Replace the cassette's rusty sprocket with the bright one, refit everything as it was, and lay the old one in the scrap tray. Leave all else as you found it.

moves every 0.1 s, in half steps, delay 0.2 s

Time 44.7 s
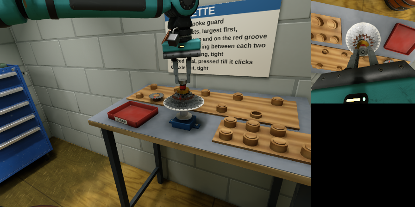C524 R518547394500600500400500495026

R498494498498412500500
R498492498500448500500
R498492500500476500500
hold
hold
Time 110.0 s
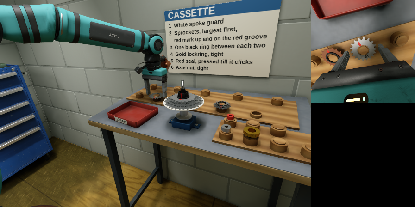C524 R494580452500600500420500559086

hold
R498496498500500500479
hold
hold
hold
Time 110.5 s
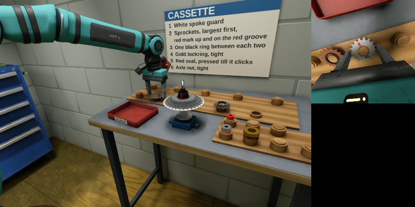C524 R494581452500600500420500559073

hold
R498488498
R500474496
R505450484500502500500
R512430465500504500500
R525410432500506500500
R537396404500506500500
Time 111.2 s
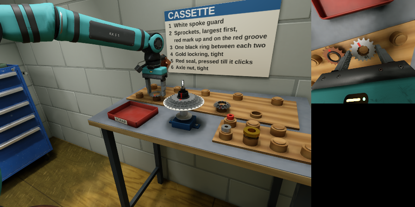C524 R495575450500600500420500560073

R548388381500508500500
R551388373500508500500
R553392369498508500500
R551396369498508498500
R551416371498508500500
